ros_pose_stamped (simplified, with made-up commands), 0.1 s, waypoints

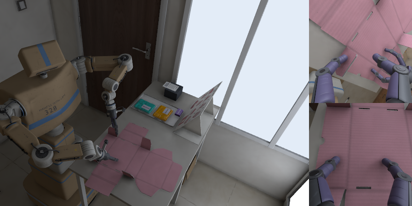R 450 -4 17, -4 58 -82, 100 8 1, 96, tips 0 -55 146, 0 57 146. L 399 144 78, 41 -28 -87, 64 -58 50, 57, tips 0 36 146, 0 -37 147. Base. Camera 1019 -741 1297, -29 69 -66, 88 47 10
right_pose: {position: {x: 0.4499, y: -0.0043, z: 0.0175}, orientation: {x: -0.647, y: -0.699, z: -0.208, w: 0.221}}
right_gripper: {position: 0.0958}
right_thumb: {thumb_x: 0.0000, thumb_y: -0.0550, thumb_z: 0.1457}
right_index: {index_x: 0.0000, index_y: 0.0574, index_z: 0.1465}
left_pose: {position: {x: 0.3993, y: 0.1441, z: 0.0781}, orientation: {x: 0.880, y: 0.398, z: 0.132, w: 0.222}}
left_gripper: {position: 0.0565}
left_thumb: {thumb_x: 0.0000, thumb_y: 0.0357, thumb_z: 0.1460}
left_index: {index_x: 0.0000, index_y: -0.0374, index_z: 0.1472}
base: {forward: 0.0000, left: 0.0000, turn_left: 0.000}

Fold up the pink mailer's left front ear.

right_pose: {position: {x: 0.4482, y: -0.0043, z: 0.0022}, orientation: {x: -0.654, y: -0.696, z: -0.210, w: 0.210}}
right_gripper: {position: 0.1027}
right_thumb: {thumb_x: 0.0000, thumb_y: -0.0564, thumb_z: 0.1465}
right_index: {index_x: 0.0000, index_y: 0.0633, index_z: 0.1455}
left_pose: {position: {x: 0.4018, y: 0.1150, z: 0.0759}, orientation: {x: 0.880, y: 0.398, z: 0.130, w: 0.222}}
left_gripper: {position: 0.0542}
left_thumb: {thumb_x: 0.0000, thumb_y: 0.0354, thumb_z: 0.1456}
left_index: {index_x: 0.0000, index_y: -0.0352, index_z: 0.1471}
base: {forward: 0.0000, left: -0.0007, turn_left: 0.000}
